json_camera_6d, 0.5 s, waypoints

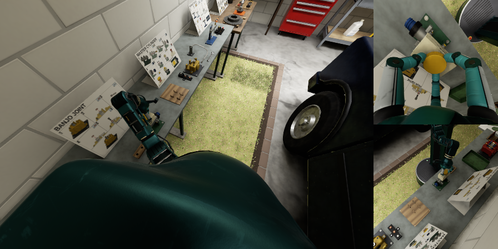R -247 -43 743, 0 49 87, -21 85 -48, 43, tips 0 -31 152, 24 14 152, -26 15 152. Base. Camera 801, 0 -49 -87
{"arm": {"position": [-0.247, -0.043, 0.743], "rotation": [0.978, 0.182, -0.101, -0.208, 0.854, -0.477], "gripper": 0.043, "thumb": [0.000, -0.031, 0.152], "index": [0.024, 0.014, 0.152], "middle": [-0.026, 0.015, 0.152]}, "base": [0.000, 0.000, 0.000]}

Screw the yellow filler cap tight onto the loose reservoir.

{"arm": {"position": [-0.248, -0.043, 0.744], "rotation": [0.978, 0.181, -0.103, -0.208, 0.854, -0.478], "gripper": 0.054, "thumb": [0.000, -0.038, 0.152], "index": [0.030, 0.018, 0.152], "middle": [-0.031, 0.018, 0.152]}, "base": [0.000, 0.000, 0.000]}
